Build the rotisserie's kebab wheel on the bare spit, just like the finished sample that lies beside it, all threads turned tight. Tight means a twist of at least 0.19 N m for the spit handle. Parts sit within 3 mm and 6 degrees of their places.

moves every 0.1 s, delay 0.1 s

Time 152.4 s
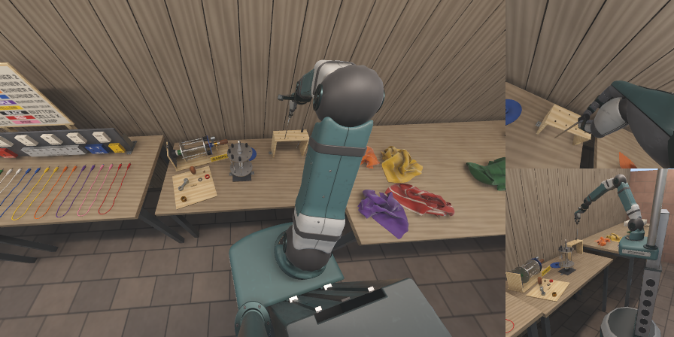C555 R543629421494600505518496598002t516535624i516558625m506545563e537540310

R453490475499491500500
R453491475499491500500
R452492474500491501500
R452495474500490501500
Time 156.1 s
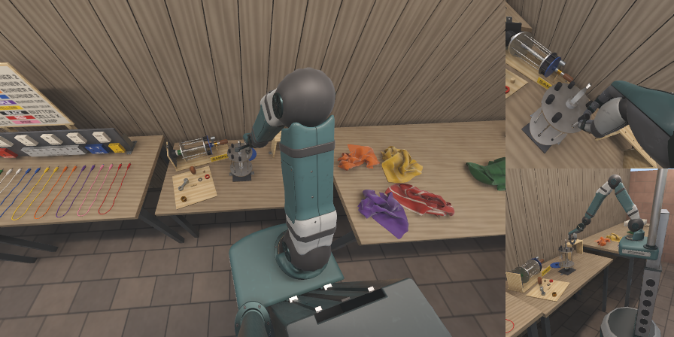C555 R492664392493600503479495598002t516535624i516558625m506545563e520543312

hold
R501506499
R501513500
R500515500
R500513500
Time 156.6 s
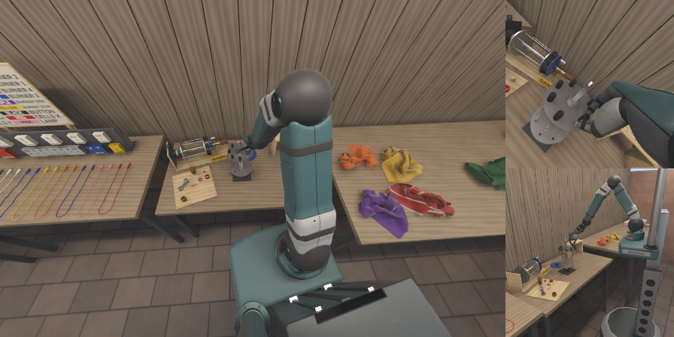C555 R492667392493600503479495598002t516535624i516558625m506545563e519544315

R500507500
hold
hold
R501505500
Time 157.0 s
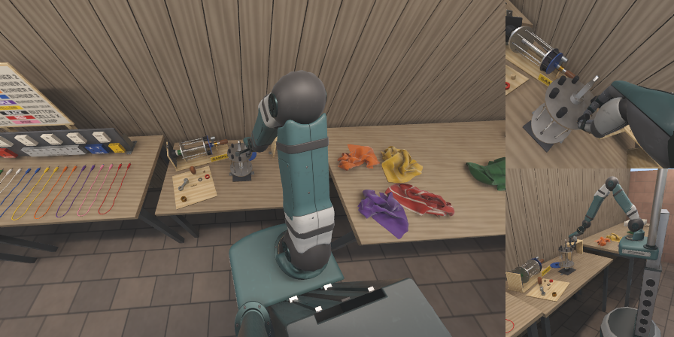C555 R492670392493600503479495598002t516535624i516558625m506545563e519546317

R501509500t502509497i501491497
R500507500t500503499i500497499
Rt500499500i500501500
Rt500497500i500503500
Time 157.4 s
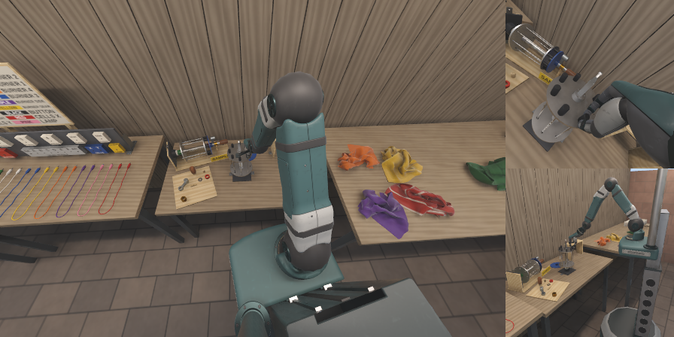C555 R492673392493600503479495598003t516534624i516559625m506545563e518547319

Rt500495500i500505500
Rt499495500i499506500m500498503
Rt499497500i499504500m500499503
Rm500499507
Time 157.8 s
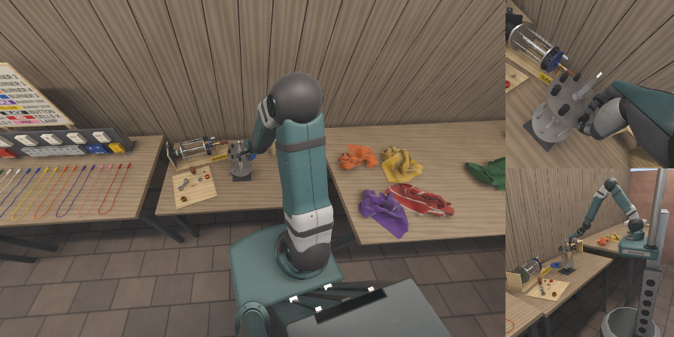C555 R492673392493600504479495598010t516530624i516564626m506545564e518547319

Rm500500505
Rm500500503
Rm500500502
Rm500500502
Rm500500502
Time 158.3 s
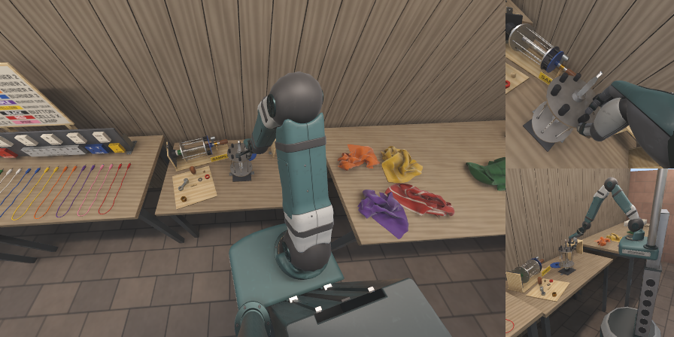C555 R492673392493600504479495598011t515529624i515566626m506543571e518547319

R500498501m500500502
R501488501m500500502
R505478503500501500500t500499500m500500502
R517478510500504500500
R530484519500508501500
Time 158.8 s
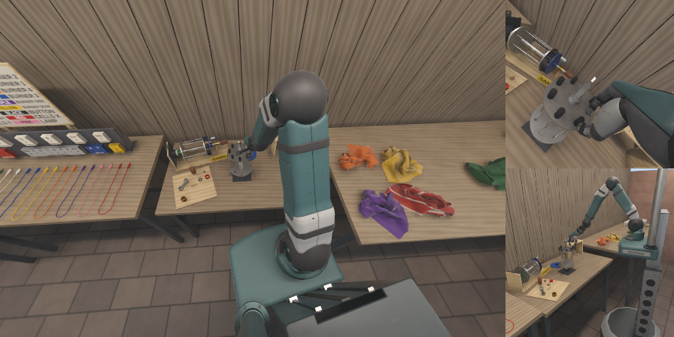C555 R493668393493600504480495598011t515528624i515566626m506543573e520545315

R539492527500510501500
R544498530500511500500
R546502531500511500500
R546504532500511500500
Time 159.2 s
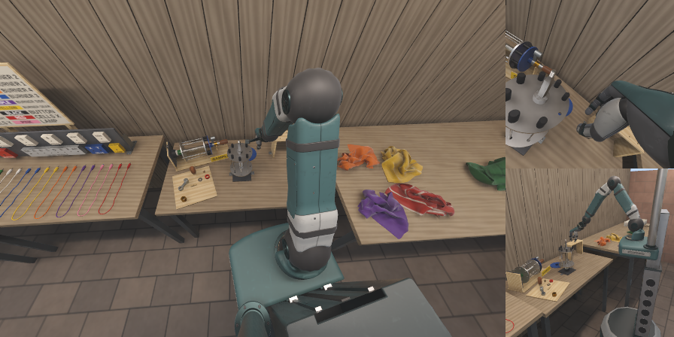C555 R508664403493600504494495600012t515528624i515566626m506543574e526545317

R545504533500510500500
R545505533500510500500
R545506532500509500500
R545506533501509500500
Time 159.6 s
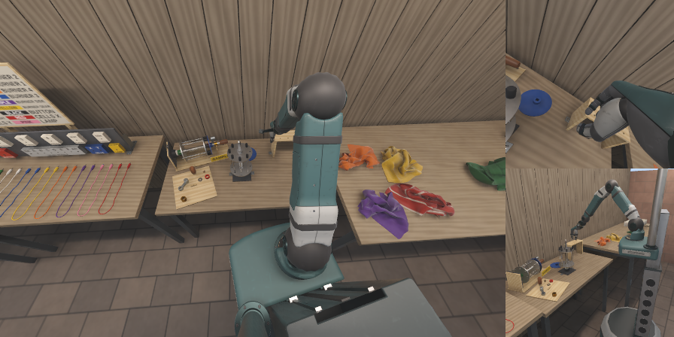C555 R527666418493600505510496599012t515528624i515566626m506543574e532551325

R545505533501509500500
R545505533500508500500
R545506532500507500500
R545508532501507500500
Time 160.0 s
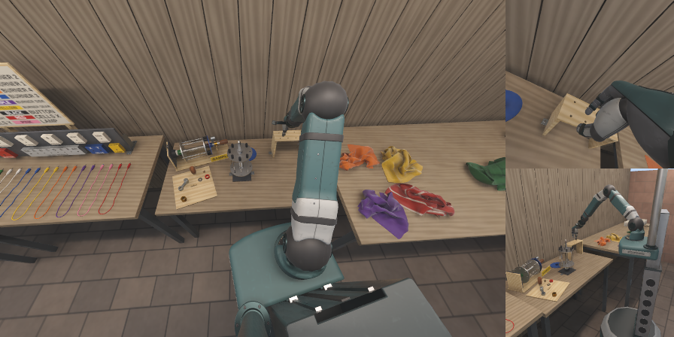C555 R546668432492600505522497597012t515528624i515566626m506543574e540560334

R544509532501507500500
R544510531501507501500
R544513530501507501500
R541516528501506500500
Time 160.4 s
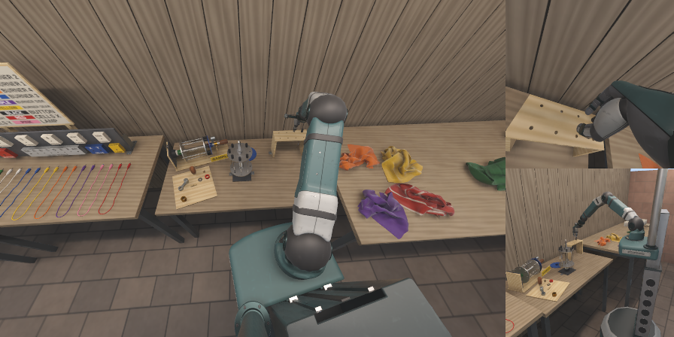C555 R565672446492600506533497594012t515528624i515566626m506543574e548573342

R530521520501504500500
R518525511
R509522505501501500500
R503517502
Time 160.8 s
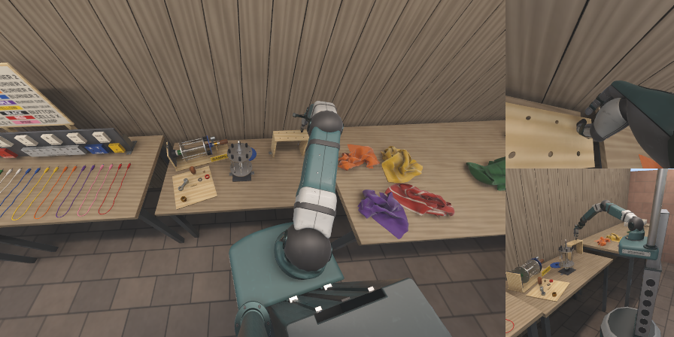C555 R578681455492599506539497592012t515528624i515566626m506543574e554589348

R500509500
hold
R500500500
hold
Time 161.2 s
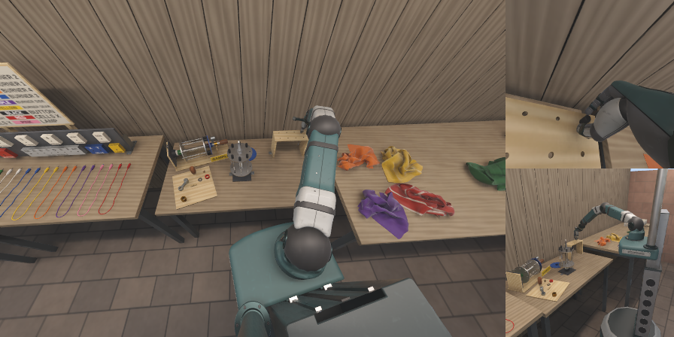C555 R579685456492599507539497592012t515528624i515566626m506543574e554592349

hold
R501500498
R501499497t500504500i500495500
hold
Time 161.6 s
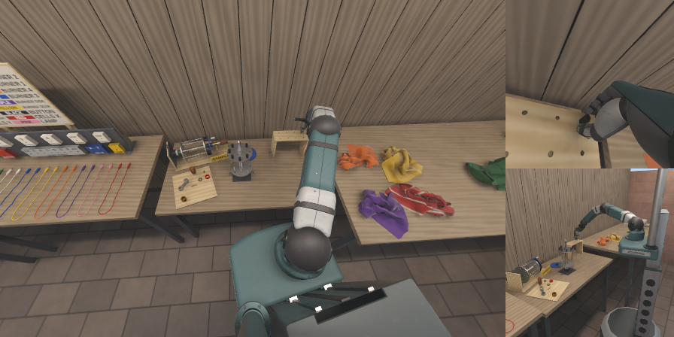C555 R579685455492599507539497592012t515528624i515566626m506543574e555592349

R500500500500500500500t500504500i500494500
R500501500t500504500i501494500m500500501
Ri501494500
Rt500501500i500499499
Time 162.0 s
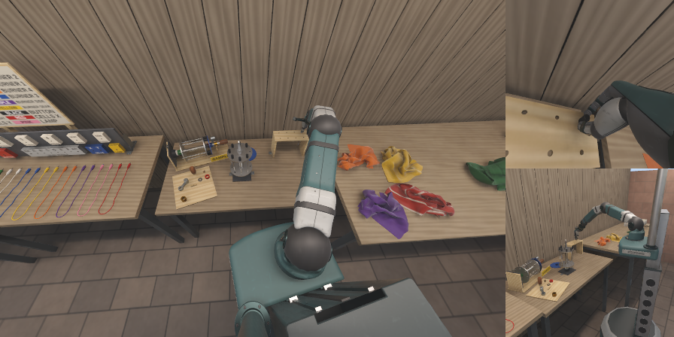C555 R579685455492599507539497592004t515532624i516559626m506543574e555592349

Rt500504499i501494498m500500499
Rt500509497i501490496m500500497
Rt501513496i502487496
Rm500500497
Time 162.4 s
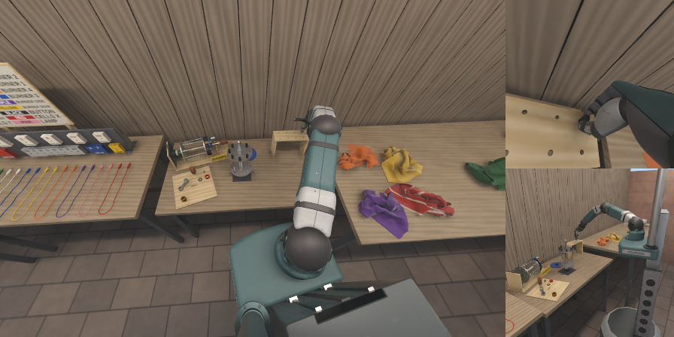C555 R579685455492599507539497592002t515533624i516557625m506543573e555592349

Ri502487495m500500497
Rm500500497
Rm500500497
R500498500
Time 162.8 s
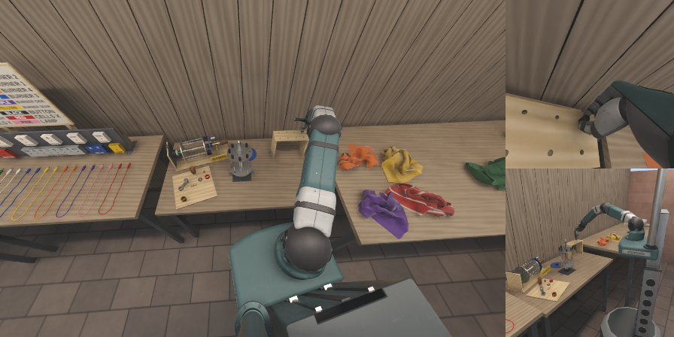C555 R579685455492599507539497592002t515533624i516556625m506544569e555592349

R500488500t501513496i502488496m500500497
R500476499
R500462499m500500497
R500451500
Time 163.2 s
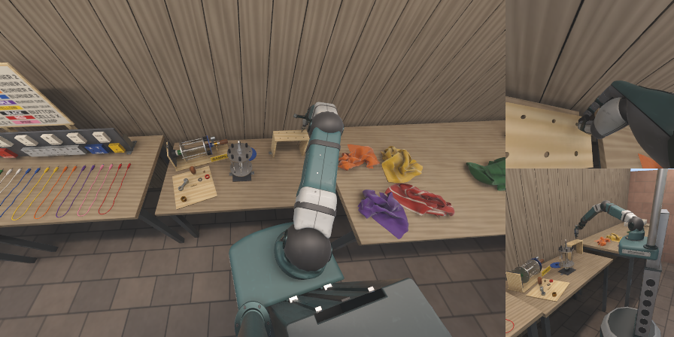C555 R579678455492599507539497592002t515533624i516557625m507544566e554588348

R500446500m500501498
R500445500
R500445500
R497447498
